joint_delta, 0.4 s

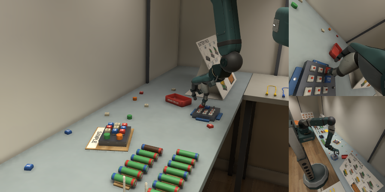R joints 37 74 124 -65 -13, 394 -246 57, 7 -23 -97, 88 -44 17, 21, tips 18 20 126, 15 66 126, 7 44 74. Torso joints 848. Base. Camera 163 833 426, 39 -87 -31, -91 -41 1

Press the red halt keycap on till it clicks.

R499509492498501492t496508498i500500500m500500499 B500500500
